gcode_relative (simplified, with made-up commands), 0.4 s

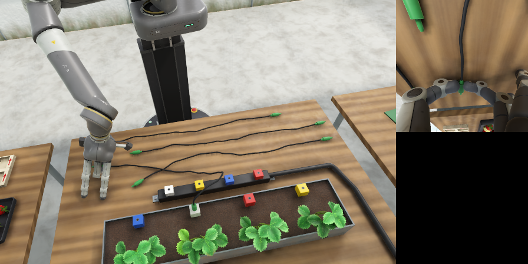R 505 -369 829, -3 -31 -95, 97 -25 6, 6, tips 0 -17 157, 30 117 163, 0 12 159, -30 114 165. Base. Camera 1091 -137 1621, -61 15 -78, 30 95 -5

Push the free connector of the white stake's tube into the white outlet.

G91 G1 X2.3 Y7.0 Z31.9 A0.0 B0.0 C0.0 S0.0
M100 (thumb) 0.0 -7.6 5.5
M100 (index) 0.0 -9.2 5.9
M100 (middle) 0.0 10.6 9.7
M100 (ring) 0.0 -9.8 5.9
